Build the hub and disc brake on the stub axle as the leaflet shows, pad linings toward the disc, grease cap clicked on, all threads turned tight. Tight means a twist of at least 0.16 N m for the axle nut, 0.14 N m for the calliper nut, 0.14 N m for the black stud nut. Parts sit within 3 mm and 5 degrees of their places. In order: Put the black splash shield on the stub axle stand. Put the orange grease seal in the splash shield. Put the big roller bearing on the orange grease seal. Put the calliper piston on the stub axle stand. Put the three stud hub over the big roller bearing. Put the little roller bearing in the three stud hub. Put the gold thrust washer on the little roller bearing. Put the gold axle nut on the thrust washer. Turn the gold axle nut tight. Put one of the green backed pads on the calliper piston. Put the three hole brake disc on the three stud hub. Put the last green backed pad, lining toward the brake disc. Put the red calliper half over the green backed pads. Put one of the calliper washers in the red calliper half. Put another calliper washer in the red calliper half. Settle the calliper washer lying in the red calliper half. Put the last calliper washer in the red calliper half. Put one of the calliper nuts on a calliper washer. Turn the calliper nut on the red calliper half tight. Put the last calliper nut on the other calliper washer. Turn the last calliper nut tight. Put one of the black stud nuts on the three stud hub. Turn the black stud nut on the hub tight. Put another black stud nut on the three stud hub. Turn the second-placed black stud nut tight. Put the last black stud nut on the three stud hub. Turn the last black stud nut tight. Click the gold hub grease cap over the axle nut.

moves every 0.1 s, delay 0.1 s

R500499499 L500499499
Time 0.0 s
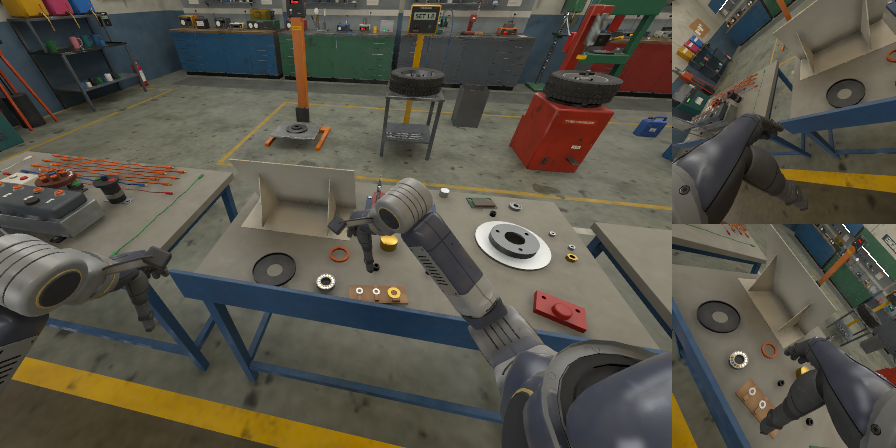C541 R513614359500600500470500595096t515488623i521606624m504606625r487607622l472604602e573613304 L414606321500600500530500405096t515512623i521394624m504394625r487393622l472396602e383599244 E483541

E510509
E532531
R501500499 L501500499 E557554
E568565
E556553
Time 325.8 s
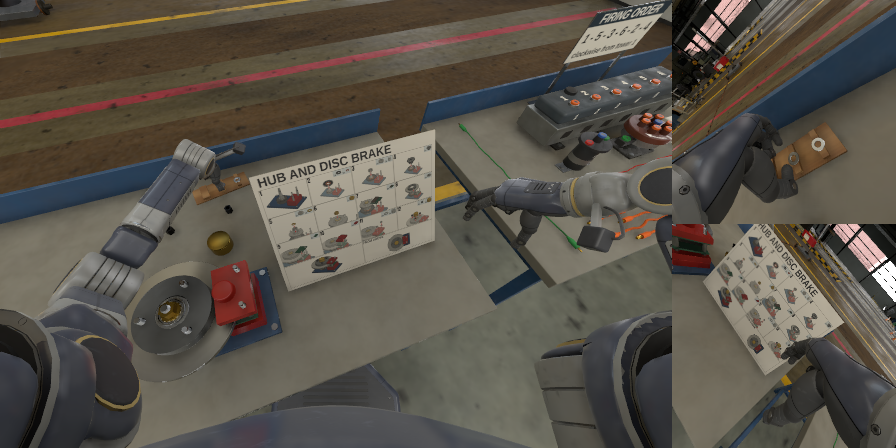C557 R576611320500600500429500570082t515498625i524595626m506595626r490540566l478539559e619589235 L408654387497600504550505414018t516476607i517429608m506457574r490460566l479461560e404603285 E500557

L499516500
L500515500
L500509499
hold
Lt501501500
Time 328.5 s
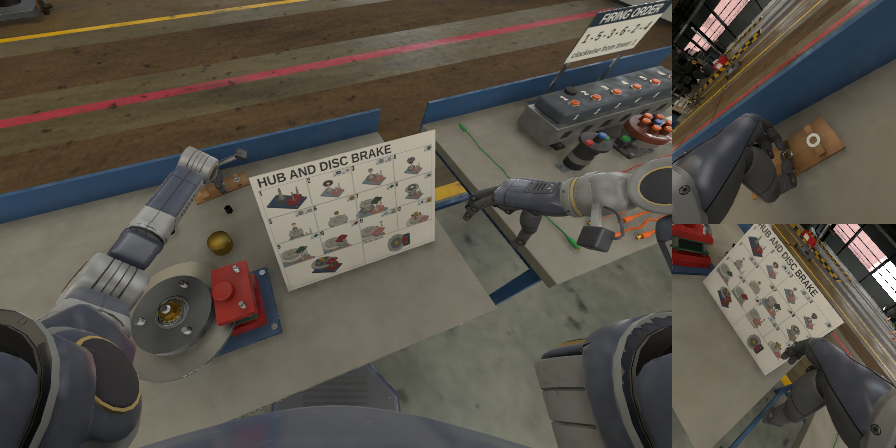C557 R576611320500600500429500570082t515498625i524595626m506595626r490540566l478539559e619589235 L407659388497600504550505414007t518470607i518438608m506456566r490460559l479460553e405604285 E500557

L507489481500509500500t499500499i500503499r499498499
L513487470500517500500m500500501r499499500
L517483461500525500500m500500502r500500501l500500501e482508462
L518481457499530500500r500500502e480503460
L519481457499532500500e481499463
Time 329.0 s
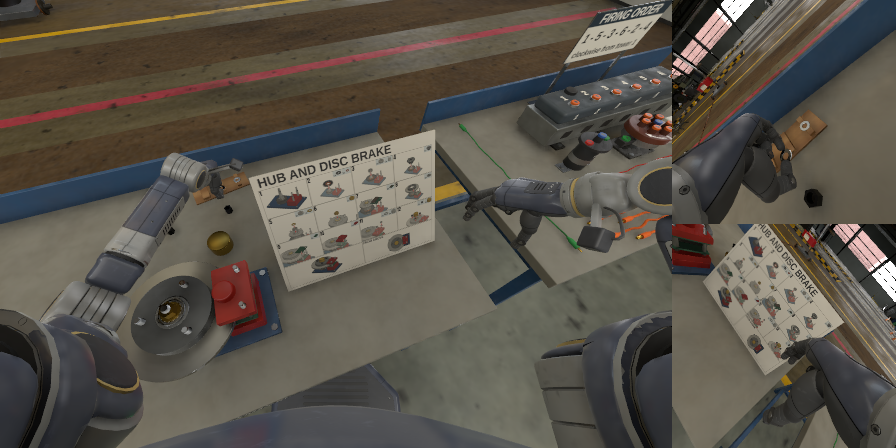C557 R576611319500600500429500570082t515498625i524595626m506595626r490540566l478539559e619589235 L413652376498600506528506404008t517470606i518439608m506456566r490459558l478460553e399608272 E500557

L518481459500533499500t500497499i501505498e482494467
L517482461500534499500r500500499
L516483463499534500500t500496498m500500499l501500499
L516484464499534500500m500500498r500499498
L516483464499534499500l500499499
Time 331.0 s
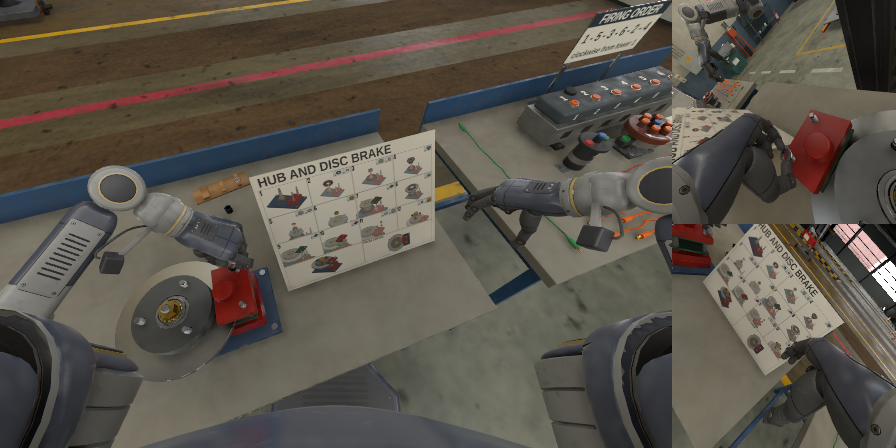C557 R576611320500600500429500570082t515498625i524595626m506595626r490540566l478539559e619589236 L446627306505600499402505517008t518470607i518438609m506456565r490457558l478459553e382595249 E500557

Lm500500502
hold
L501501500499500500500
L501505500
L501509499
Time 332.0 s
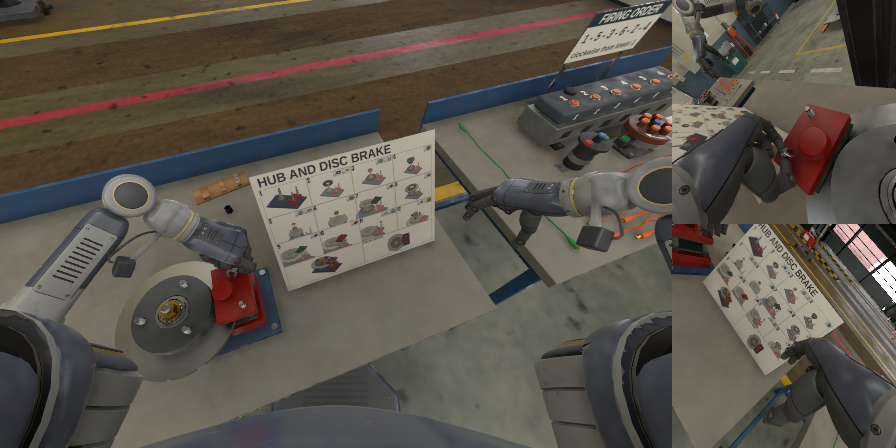C557 R576611320500600500429500570082t515498625i524595626m506595626r490540566l478539559e619589236 L446633306505600498402505517005t517469606i519442607m506456568r490458560l479460554e384598249 E500557

Lt500497499m500500499
Lt501497500i501503499m500500498r500500499l500500499
Lt500498500i500503499r500499498l500499498
Lt500498500i500504499m500500498
Lt500499500i500503500m500500499
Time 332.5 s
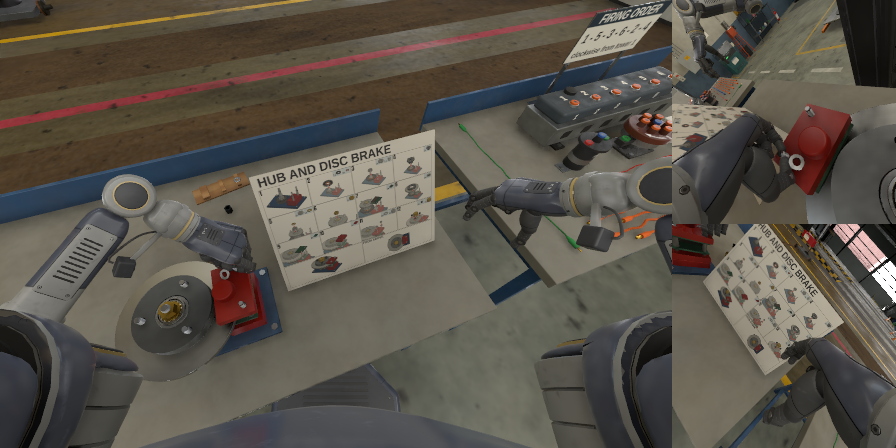C557 R576611320500600500429500570082t515498625i524595626m506595626r490540566l478539559e619589236 L446633306505600498402505517001t518465605i519443607m506456566r490458559l478459553e384598249 E500557

L499494499i500501500
L499487499t500501500i500499500m500500501r500501501l500501501
L500482499t500502500i500498499
L500481499t500504501i500497499
L500487499t499509501i499490500m500500502r500500502l500500502
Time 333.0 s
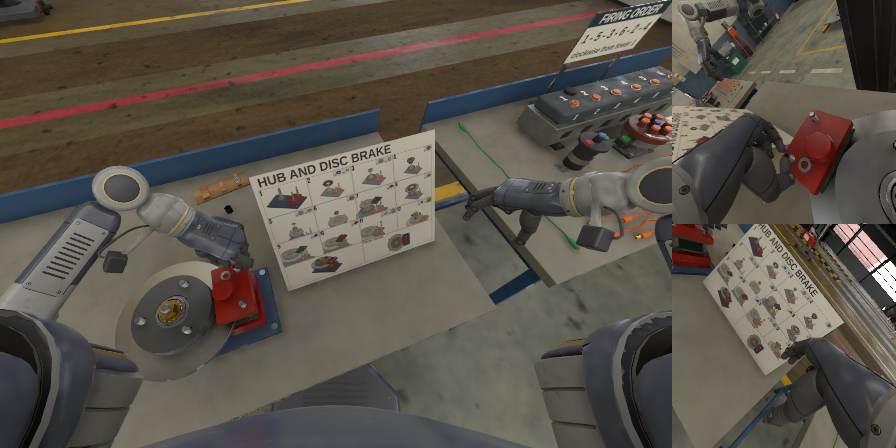C557 R576611320500600500429500570082t515498625i524595626m506595626r490540566l478539559e619589236 L446627306505600499402505517003t518467605i519442607m506456566r490459559l478460553e383596250 E500557

L500494499i499490500m500501505r500501504l500500503
Lm500500506r500501505l500500503
Li499497500m500500505r500501504
Lt500502500i499498500m500500503l500500502
L496501497500501500500i499498500m500500502r500500502
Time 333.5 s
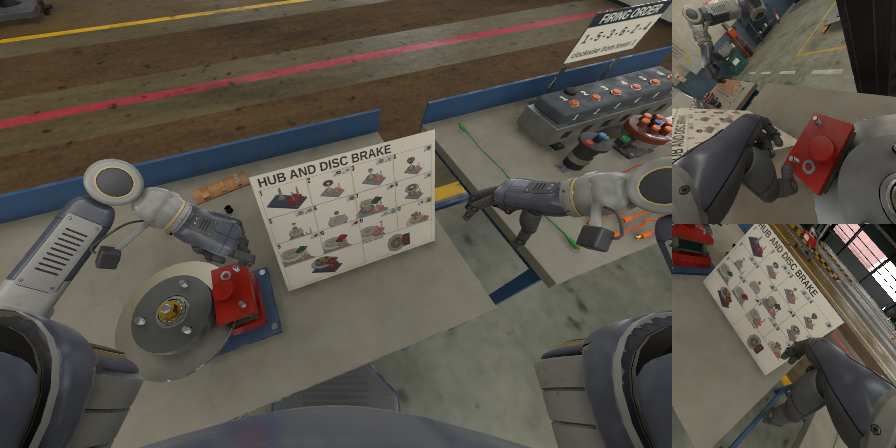C557 R576611320500600500429500570082t515498625i524595626m506595626r490540566l478539559e619589236 L446624306505600498402505517016t517475606i517431607m506456572r490460564l478460557e382595251 E500557

L491502493500503500500l501501502
L488503491501505499500l501501502
L487503491501505499500
L491502494500503500500
L496500497
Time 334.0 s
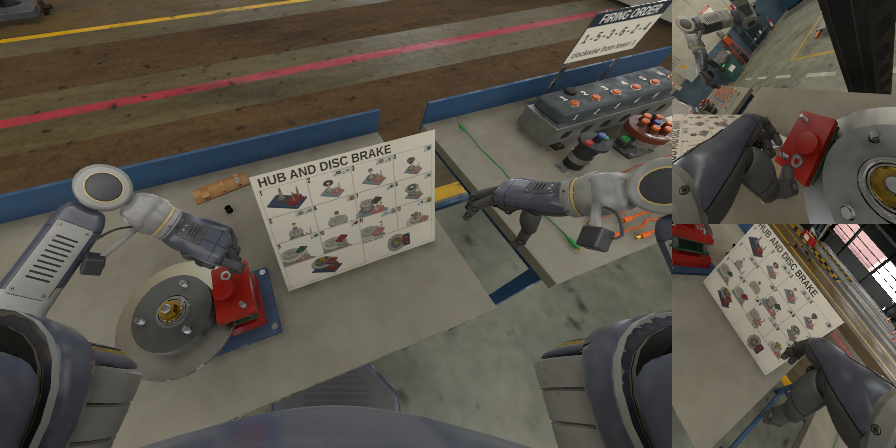C557 R576611320500600500429500570082t515498625i524595626m506595626r490540566l478539559e619589236 L441626303506600499403506523019t517477606i517430607m506456574r490460566l479461560e382595247 E500557

hold
hold
L499507499e500500498
L499514499e501503496
L499517499e503506496
L500516499e504506496
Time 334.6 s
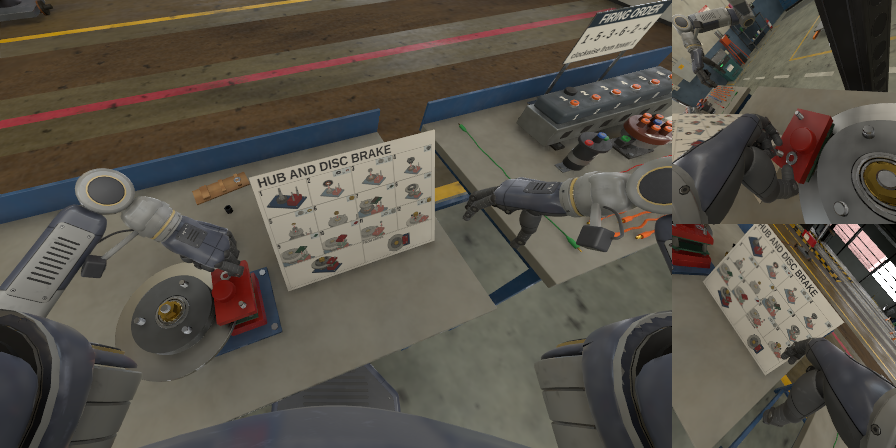C557 R576611320500600500429500570082t515498625i524595626m506595626r490540566l478539559e619589236 L441629303505600498403505523019t517477606i517430607m506456574r490460566l479461560e382595246 E500557

L500510499
hold
Lm500500502
hold
hold
Lm500500502
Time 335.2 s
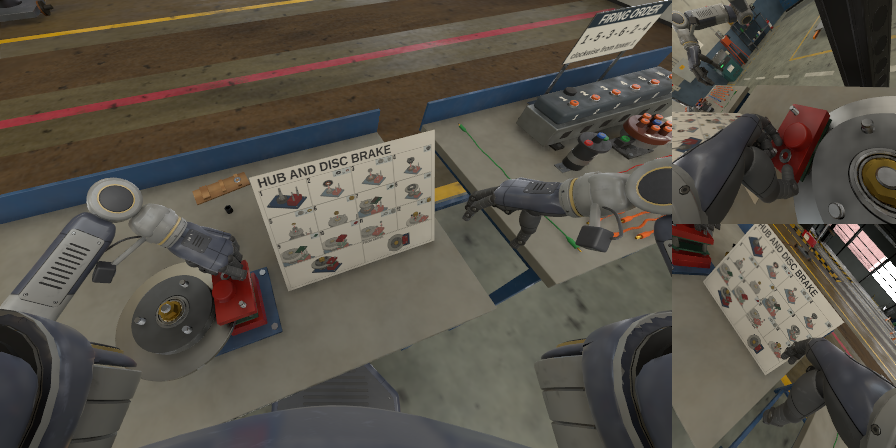C557 R576611320500600500429500570082t515498625i524595626m506595626r490540566l478539559e619589236 L441633303506600499403506523018t517477606i517430607m506457573r490460566l479461560e383597245 E500557

L499503499
Lm500500502
Lm500500503
hold
hold
L499504499
Lm499499502
hold
hold
L499505499
hold
Lm500499503
hold
Lm501499503
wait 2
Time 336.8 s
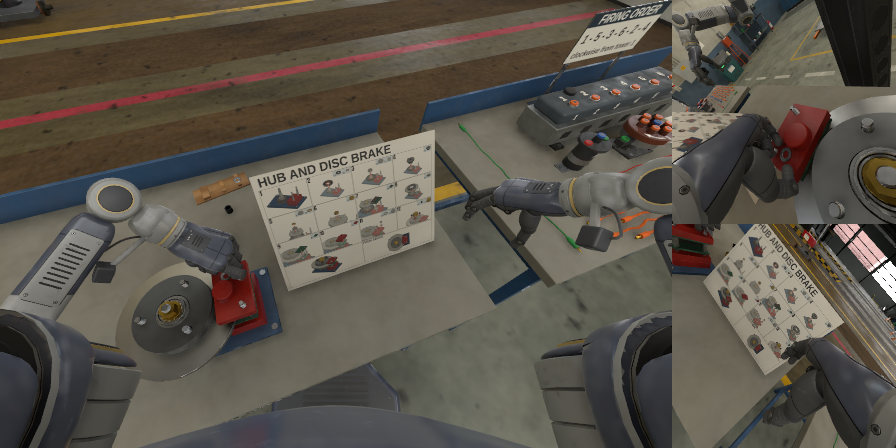C557 R576611320500600500429500570082t515498625i524595626m506595626r490540566l478539559e619589236 L441633303506600499403507523018t517477606i517430607m506457574r490460566l479461560e383597245 E500557

L500506499
hold
hold
Lm499499503
Lt501495500i501505500m499500501
hold
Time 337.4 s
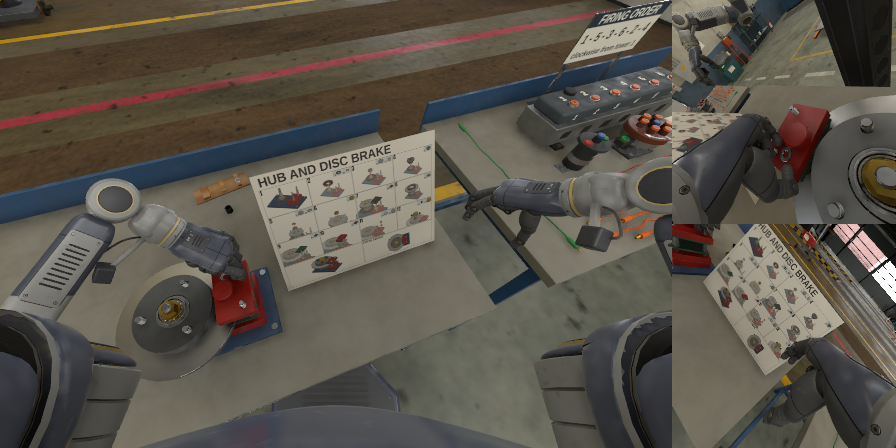C557 R576611320500600500429500570082t515498625i524595626m506595626r490540566l478539559e619589236 L441633303507600499403507523018t517476606i517430607m506457574r490460566l479461560e383598245 E500557

L499506499
Li500504500
Li500504500
Lt500498500i500504500
Lt500497500i501505500
Lt500496500
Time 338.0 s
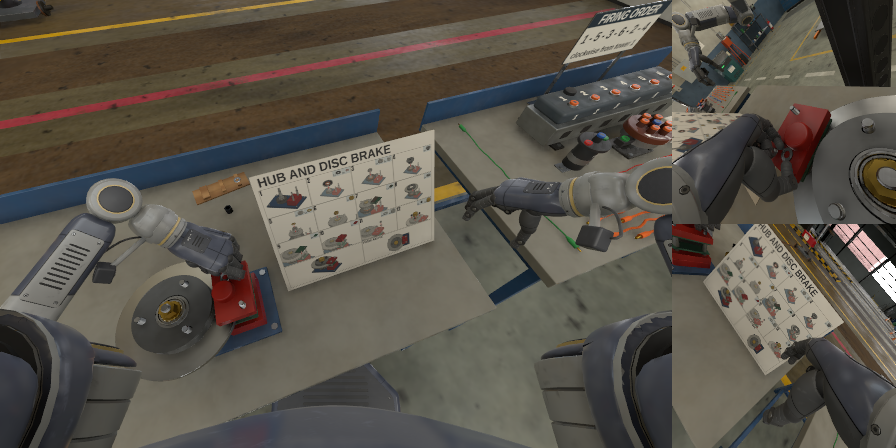C557 R575611320500600500429500570082t515498625i524595626m506595626r490540566l478539559e618589236 L441633303507600499403507523009t518471606i518437607m506457573r490460566l479461560e383598245 E500557

Lt500496500i501505500
Lt500500499i500502499m500500501
Lt500498498i500504497m500500498r500500497l500500498
Lm500500497l501500497
Lt501496499i501505498m500500497r500500497
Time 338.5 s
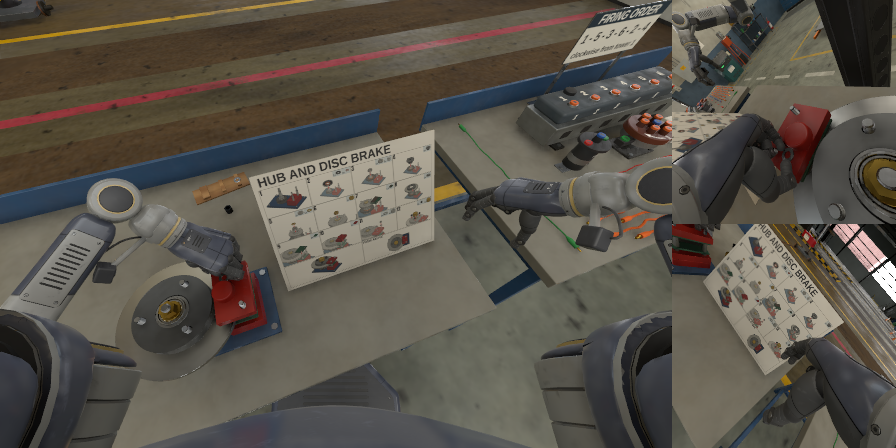C557 R575611320500600500429500570082t515498625i524595626m506595626r490540566l478539559e618589236 L441633303506600499403507523007t518470606i518439608m506456572r490460565l479461559e383598245 E500557

Lm500500497r500500497l501500497
hold
L498506499500500501500t500497499m500500497r500500497l500500498
Lm500500497r500500497l500500498
hold
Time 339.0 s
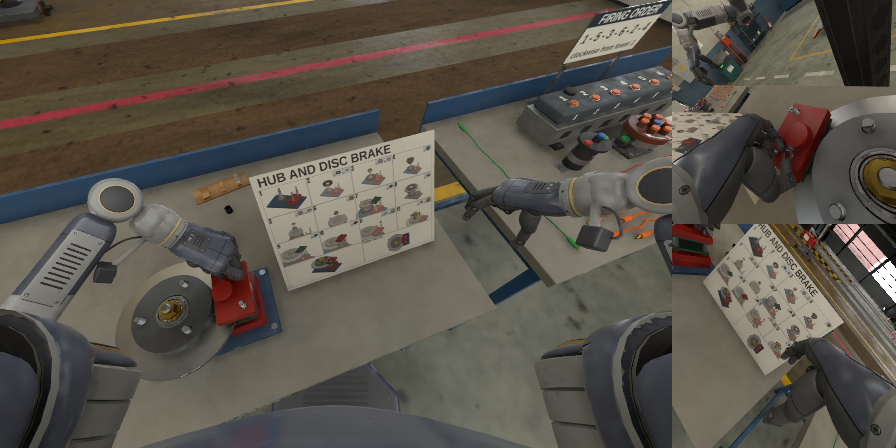C557 R575611320500600500429500570082t515498625i524595626m506595626r490540566l478539559e618589236 L441633303506600499403506524007t518469606i518439608m506455568r490460561l479461555e383597245 E500557

L499502500
L502496501m500500498r499499499l500499499
L506487504500497500500
L511477506500494500500i501505498r500498499l500499499
L512482506500495500500t500499499i500504498m500501501r500499500l500499500
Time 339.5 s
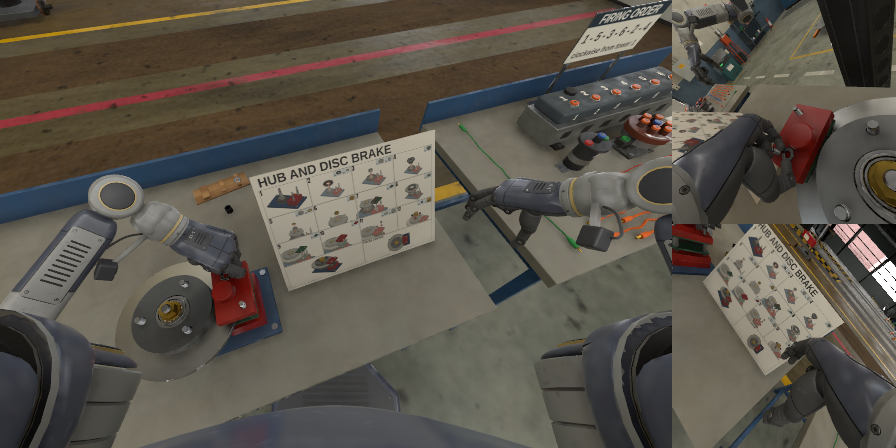C557 R576611320500600500429500570082t515498625i524595626m506595626r490540566l478539559e619589236 L442631304505600499403505522007t518469607i518439608m506455565r490459558l479460553e383597247 E500557

L509498503500497500500m500501502r500499501l500500501
L504507501m500501503r500500502
L501505500l501501502
hold
hold
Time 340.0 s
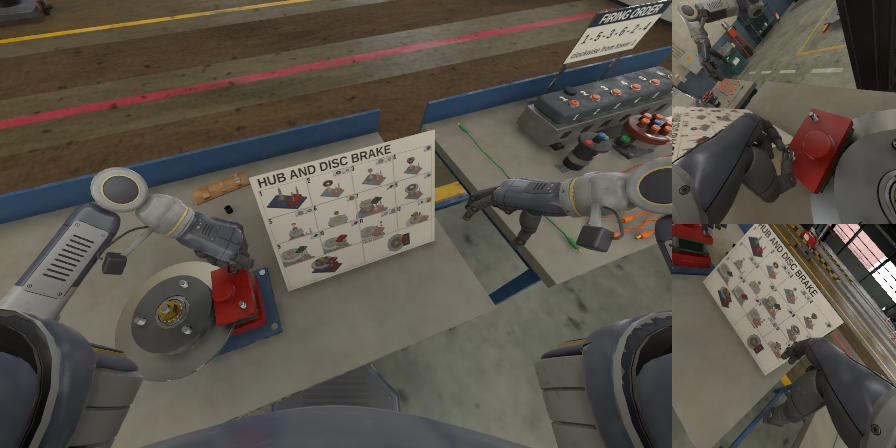C557 R576611320500600500429500570082t515498625i524595626m506595626r490540566l478539559e619589236 L446628306505600499402505517006t518469607i518439608m506456567r490458560l478460554e383597249 E500557

hold
L500500501501500501500
L501501503
L501504502501500501500
L501509500
